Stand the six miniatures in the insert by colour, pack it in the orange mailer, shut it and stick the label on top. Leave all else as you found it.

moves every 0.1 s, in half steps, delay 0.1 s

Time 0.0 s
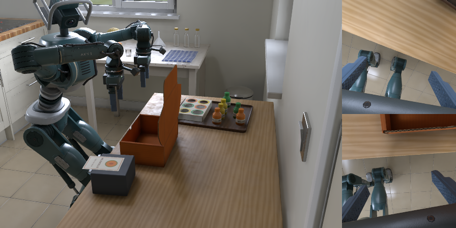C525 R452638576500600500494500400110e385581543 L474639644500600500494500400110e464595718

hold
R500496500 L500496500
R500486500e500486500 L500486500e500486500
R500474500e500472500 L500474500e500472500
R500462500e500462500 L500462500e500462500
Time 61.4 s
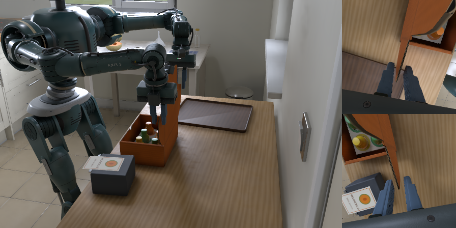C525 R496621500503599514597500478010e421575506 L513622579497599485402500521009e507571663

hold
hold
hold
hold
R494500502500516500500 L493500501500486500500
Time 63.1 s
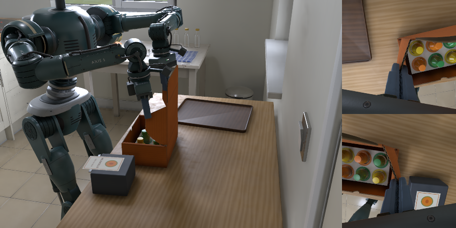C525 R486620512514599501507500400003e406577496 L500622573512599493452500412002e506566651

R501502517502560499500 L491502479500440500500
R499504514501552494500 L492504484496450495500
R492508512498540488500e481500490 L488508489495462488500
R484512505496524480500 L482512497494478479500
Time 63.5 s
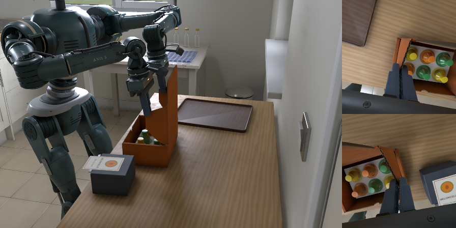C525 R485621516518598496472501404004e405577496 L497623569518598496485499401002e504565644

R477516501494512471500 L477518506493490472500
R472522500492506465500 L472524510492496465500
R469526500491504461500 L472528510491498461500
R469528497490500459500 L472532510490502459500
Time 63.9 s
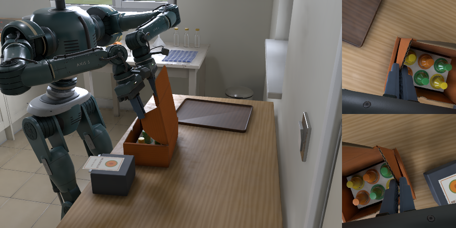C525 R480626518542590490469503405005e390581491 L491627570542590492487497401003e502563640

R471530496488496460500 L476534512493504459500
R475530495488494463500 L479538512494506461500e481506451
R478530495488496466500 L482538512496506464500e479510450
R484526493489498470500 L485534510496504470500e482516456
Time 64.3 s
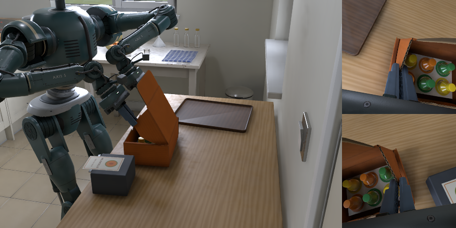C525 R474632519566574486475503403004e373587489 L486633572567573485481497402003e498563630

R489522493491498476500 L489528509498502478500e484518464
R495512491 L495520507498502488500e489512480
R498504491497504497500
R501498489
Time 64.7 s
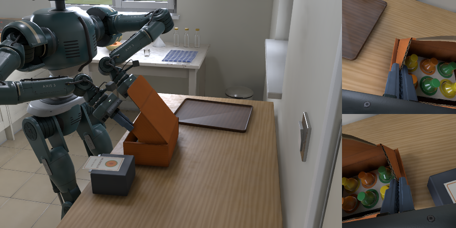C525 R472635519574566485478502402003e368591490 L484636572574565483480498402002e495565624

hold
R500500500500500500500
hold
hold
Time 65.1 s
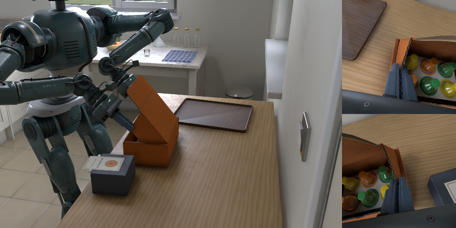C525 R472635520574566485479502402003e368591490 L484636572574565483479498402002e495565624

hold
R500500500500500500500
hold
hold
hold
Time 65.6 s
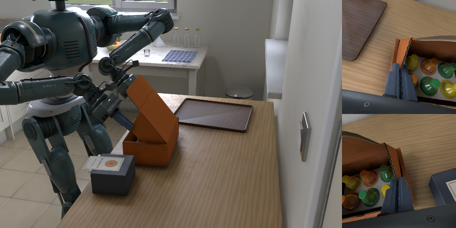C525 R472635521574566486480501402002e368591490 L484636572575564483480498402002e495565624

R500500500500500500500
hold
hold
R502500499
hold
R502500499500500500514
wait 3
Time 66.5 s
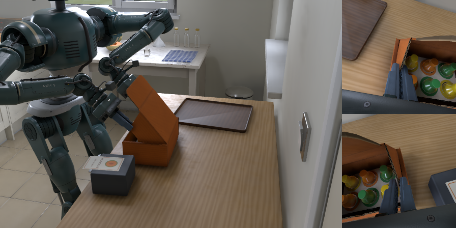C525 R472635520574566486480501402015e368591490 L484636572575564483480498402002e495565624

R492492496500504500500
R473472489498506501500
R463456474
R469450456499500506500
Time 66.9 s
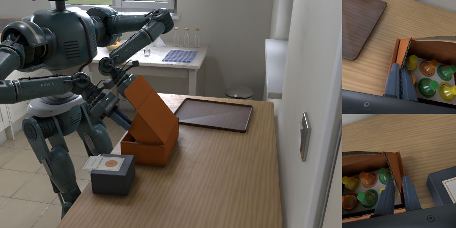C525 R468632519573566484478501403016e362588490 L484636572575564483479498402002e495565624

R492444452503500513500
R526430466505500522500
R546422490504500527500
R544424516507500531500
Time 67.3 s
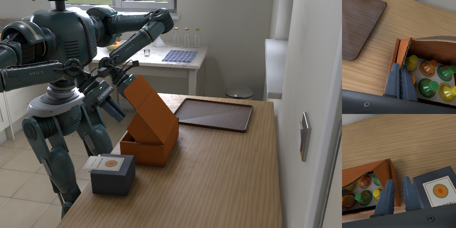C525 R469618510566574485477500403016e367581489 L484636572575564483479498402002e495565624

R530436543506500529503e595460502 Le505502506
R511456571505500525500e587464509
R500476588504500520510e577474512
R494492590503500516500e570480515
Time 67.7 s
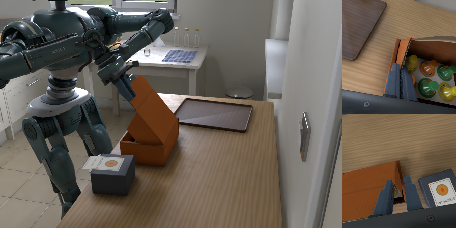C525 R474606521550586489477500403023e386574490 L484636572575564483479498402002e495566624

R495500569503500510500e550486513
R497502534
R499502508
hold
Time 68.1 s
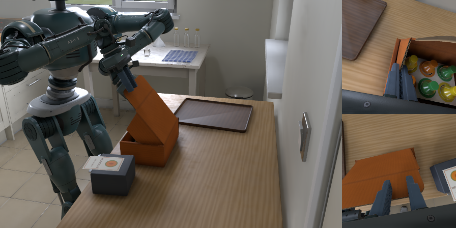C525 R473605533544589490477500403026e393572491 L484636572575564483479498402002e495566624

hold
hold
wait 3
R503500500 L500500500500500500500
hold
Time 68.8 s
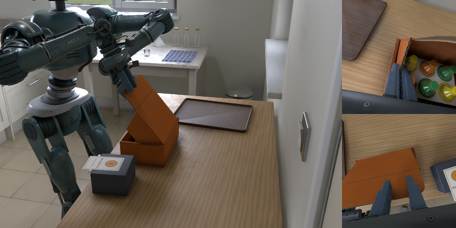C525 R474605533544589490477500403026e393572491 L484636572575564483479498402002e495566624

hold
hold
L501500502500500500514
hold
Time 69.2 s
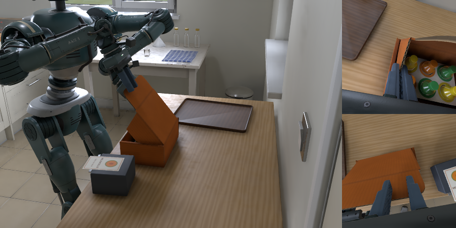C525 R474605533544589490478500403026e393572492 L484636572574565483479498402007e495566624

hold
hold
L494496502
L476484509501500502500
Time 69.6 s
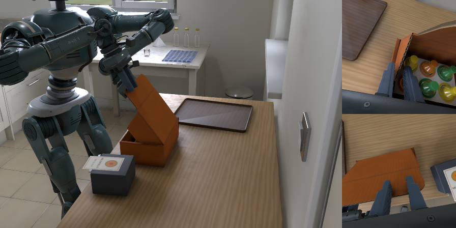C525 R474605533545589490478500403026e393572492 L484636572574565483479498402016e495565624

L465470521503502503500
L476464543503502503500e506474521
L499466555504500507500e511450542
L523466541505500519500e520440572
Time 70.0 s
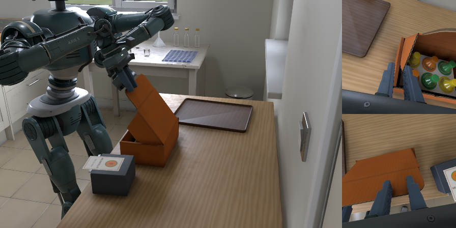C525 R474605533545589490478500403026e393572492 L480629580572567483478499402016e496559628

R493506501500500503500 L536464519507500531500e528456594
R477524503501500507500 L543464506508500535500e529478598
R462540508503500513500 L544470497508500535504e522494580
R456550510504500517500 L543482486507500531500e515502553
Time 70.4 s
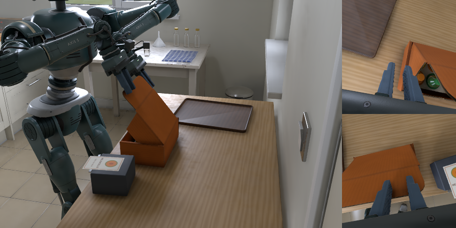C525 R469610534540591491478500403026e391574491 L488621583554583488479499402019e502553647

R458552509504500517500 L538496471504500527511
R462554508504500517500 L537514454503500523500
R467556507504500517500 L534528441504500520511
R471558506504500517500 L531538431504502517500
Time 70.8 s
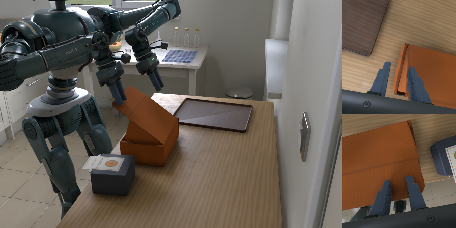C525 R461621536528596494478500403026e390577490 L496624574538592491479499402038e503558647

R474560506503500516500 L527540426504500517512
R478560505503500516500 L528542423504500517500
R483562504505500516500 L529544425504500517512
R488562502504500515500 L529544425503500516500
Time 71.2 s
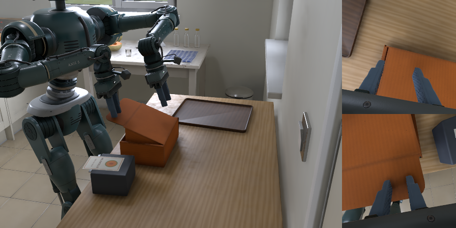C525 R456634537516599496478500403026e390583491 L502633558525597494479500402059e501567634

R491554502503500513500 L529544425503500516511
R496532501 L527544426503502516500
L525538433501502514500
R500500500500500500500 L514522460501500507500
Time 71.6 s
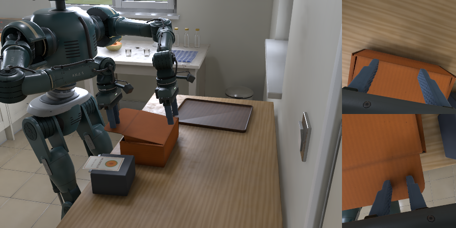C525 R455641537511599498478500403026e391586491 L508642542513599497478499402070e493577619

hold
L500500500500500500500
hold
hold
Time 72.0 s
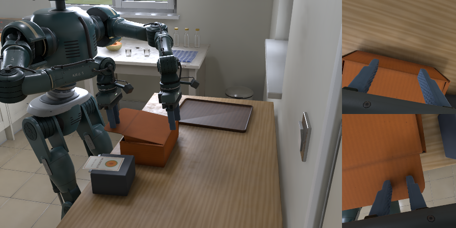C525 R455641537510599498477500403026e391586491 L508642541511599497479499402070e491578617

R489534509 L497524497500502500500
R480564519e497524503 L498548494e491520489
R478572523e502528506 L501558494500502500500
R486562521e505526506 L503548497
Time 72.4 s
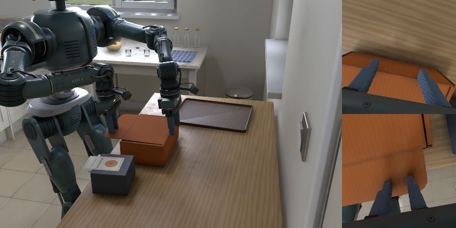C525 R452651540511599497477500403027e391589492 L508650540511599497478499403070e490582615

R490560516 L502528499
R496558508
R501548502 L502502499
R506536498
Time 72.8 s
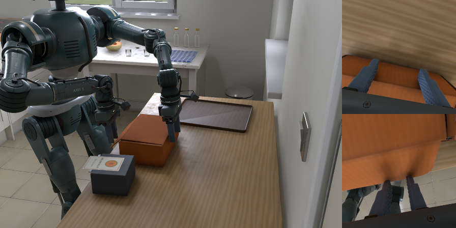C525 R451661542511599497478499403026e392594493 L508654540511599496477499403070e489584614

R517516496
R526498494
R533474493
R535460492
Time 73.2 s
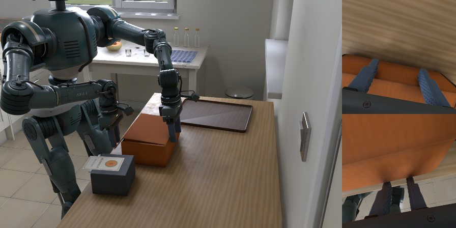C525 R455662541510600498478500403026e394595494 L509654540512599496478499403070e489584614

R531448493
R526440494
R523442494
R523450494
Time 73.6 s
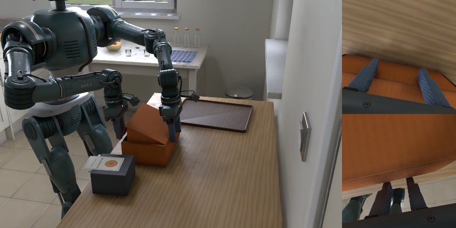C525 R460651540510599498478500403026e397590494 L509654540512599496478499403070e489584614

R531468493
R535486492
R525496495
hold
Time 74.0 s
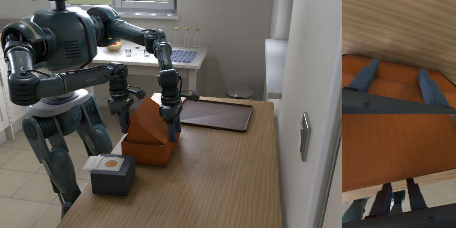C525 R466647539510599498478500403026e400589495 L509654540512599497478499403070e489584614

hold
R502498499
hold
R504504499e503494500
R506510498 L496492501500500500481
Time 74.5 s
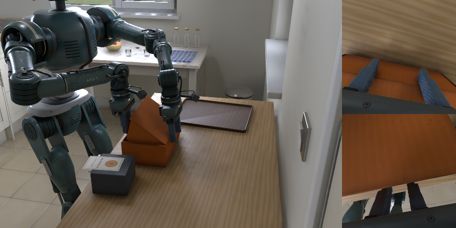C525 R466647539510599498478500403026e401588495 L509654540512599497478499403070e489584614

R504514499 L497456503
R503512497500498500500 L498418510500502500467
R502508499 L487414534499508498500
L473434561499512496469e549444579
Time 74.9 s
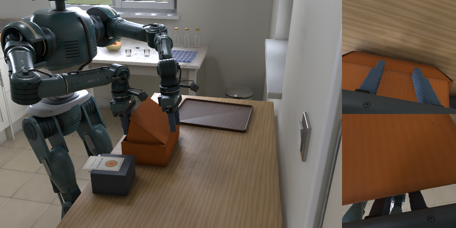C525 R466649539511599498478500402026e401589495 L507641543513599496476499403041e493576620

L464448579499514496500e548448590
L458456584499516496480e539456589
L459476570500512497500e526474567
L462498549500508497500e514486543
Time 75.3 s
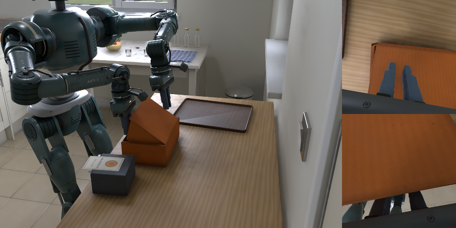C525 R466649539510599498478500402026e401589495 L499632559516598493466499406012e502567637

L468516527
L476524512
L483528504
L486526501
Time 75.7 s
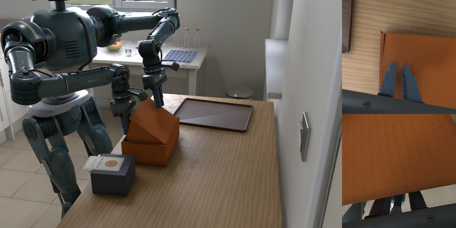C525 R466649539510599498478500402026e401589495 L494635563517598492464499407011e503568639

L486530501
L487530503
L494518499
hold
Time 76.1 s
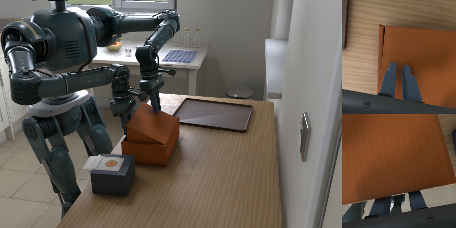C525 R466649539510599498479500402026e401589495 L491640564517598493464499407011e503570639

hold
L500502500
hold
R500506500
R490500500
R478492495499500498500
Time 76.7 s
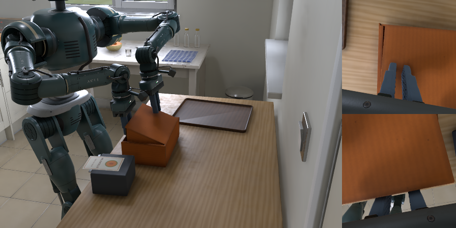C525 R466649539510599498479500402026e400589495 L491640564516598493464499407012e503570639

R474478465492490494500 L500508500
R471468430483480488500 L497516500
R470468416479476486500 L496522501
R472474422476476486500 L497524500
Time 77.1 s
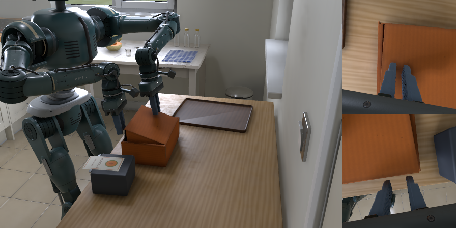C525 R459643527518598489490491401026e388585490 L491643564516598493464499407012e503572638

R480482444476476486500 L497524500
R485490463476474486500 L497522500
R487494472476474486500 L500520500
R488494473476476486500 L500516500
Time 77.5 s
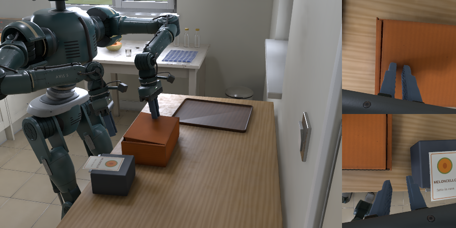C525 R456640517531592477507473404026e376583489 L490647564516598493464499407012e503574638

R487494475476476486500 L502512499
R487494475477474485500 L502510499
R484496474477474485500
R485496476477476485500 L503502500
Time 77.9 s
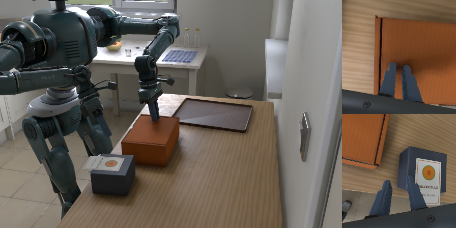C525 R453639512546583468520456413026e365583489 L490648564516598493464499407012e503575637

R485498476476476486500 L503484500
R484498477476474486500 L507466505500500500505
R482498478477474485500 L517462517501496504500e506474523
R484500480477476485500 L529470533502492506511
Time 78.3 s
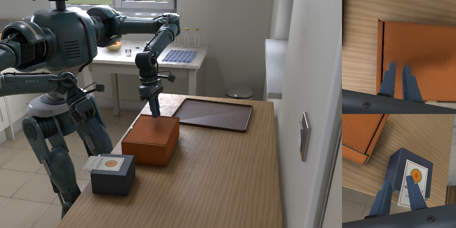C525 R449638507560572465530439427026e351583491 L492643565515599493465499406017e503572640

R484502480476476483500 L540478545502488509500
R482504478476474483500 L543484550503488510506
R478504477476474486500 L547486552503488510500
R475506476476476486500 L545486549502488509500
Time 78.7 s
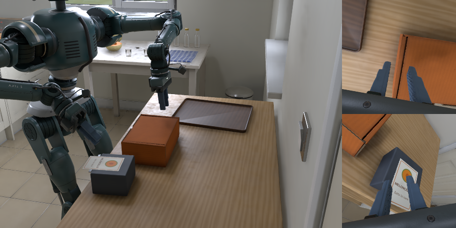C525 R445639502574558466535424445026e338581496 L501639576509600496473499404030e506571651

R475508479477476485500 L528492531502492506500
R474512480477476485500 L509498511501496502500
R474514480477476485500 L499500498
R474514480477476485497
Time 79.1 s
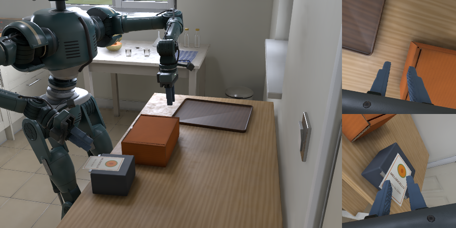C525 R439641498585544472534412465026e330578501 L504638580507600497477499403030e507571655

R476512483476476486500
R476512483477476488500
R475514485479476486500
R475514485477476485500
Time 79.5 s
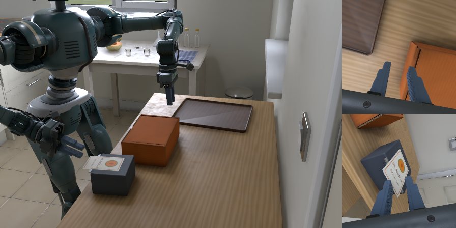C525 R433644494593532481530405486023e326577503 L504638579507600498477499403030e507571655

R480510491483480488500
hold
R498500501
hold
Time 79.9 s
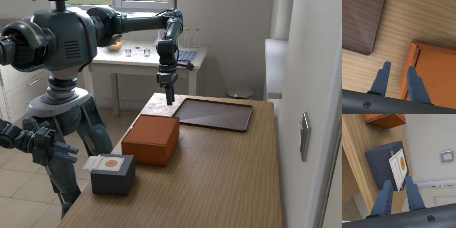C525 R431646493596526487526403496023e326577503 L504638579507600498477499403030e507571655

hold
R516514497
R530526496
R536522496
R530512496
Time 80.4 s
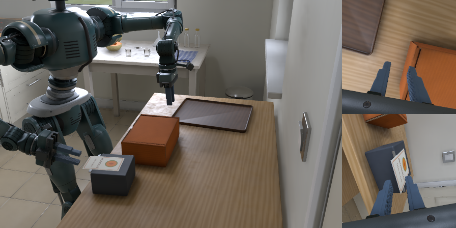C525 R435649493596526487526403496023e332580499 L504638579507600498477499403030e507571655

R526504497
R523500497500500500491
R516496497
R507494499
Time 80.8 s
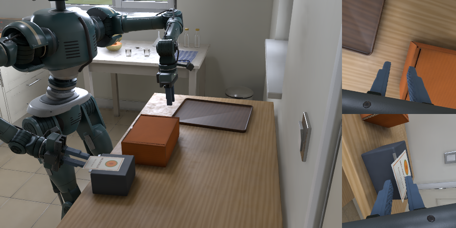C525 R440650492596526487526403496015e336582497 L504638579507600498477499403030e507571655

R503494500
hold
R500500500
R498500501500500500486
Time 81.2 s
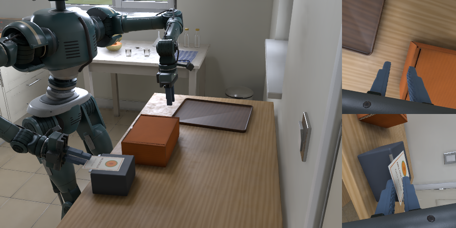C525 R441649492596526487526403496014e335582497 L504638579507600498477499403030e507571655

hold
R500500500
hold
R500502500500500500500
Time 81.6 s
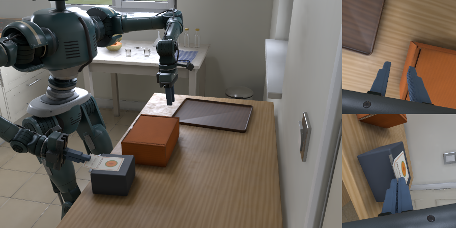C525 R441649492596526487525403496000e335581497 L504638579507600498477499403030e507571655

hold
hold
R494482499
R490460500
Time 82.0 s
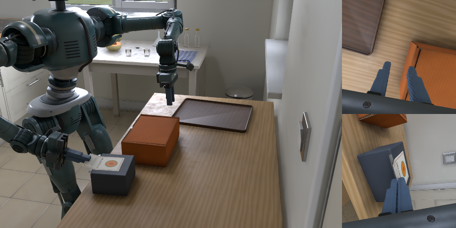C525 R441649492596525487525403497000e334581498 L504638579507600498477499403030e507571655

R487444503
R488440505
R494440508
R500442516
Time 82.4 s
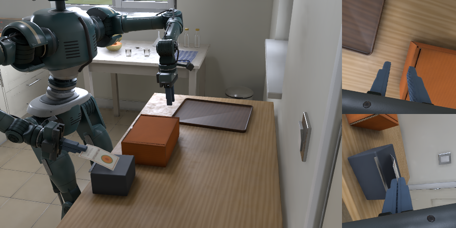C525 R438637492596526487526403496000e325576503 L504638579507600498477499403030e507571655

R519458533
R536478551500502500500
R550494565500504500500
R555502571500504500500
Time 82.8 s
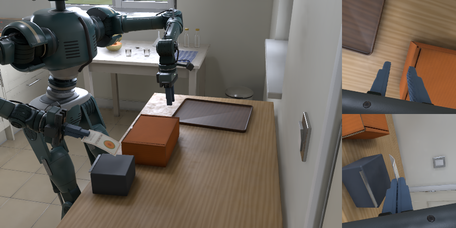C525 R443630501596526486525403496000e328577501 L504638579507600498477499403030e507571655

R557504572
R555504571500504500500
R555504571e597534464
R557504572498504501500e610532467
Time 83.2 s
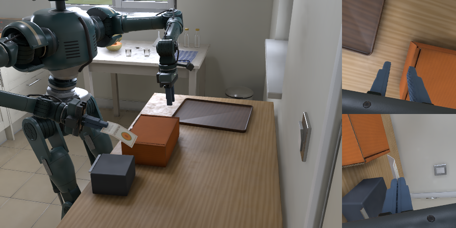C525 R456630516595525484525403495000e346585493 L504638579507600498477499403030e507571655

R558502571498504501500e615536476
R557504572
R555502571500504500500
R555502571
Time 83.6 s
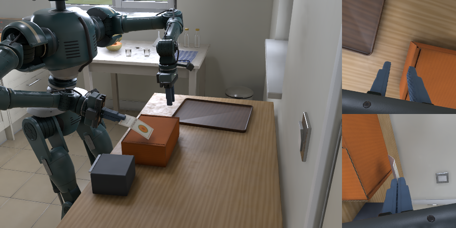C525 R468631531595526482525403495000e371593490 L504638579507600498477499403030e507571655

R558502571500504500500e620536520
R553502568
R533500543
R510500515
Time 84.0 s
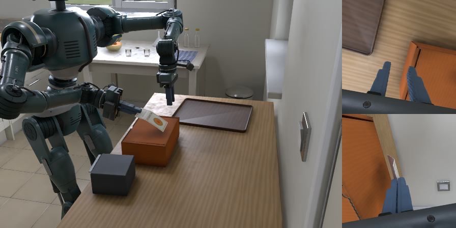C525 R480631546594526479525403495000e392600494 L504638579507600498477499403030e507571655

hold
R500500500 L500500500
R500504500
R500516500
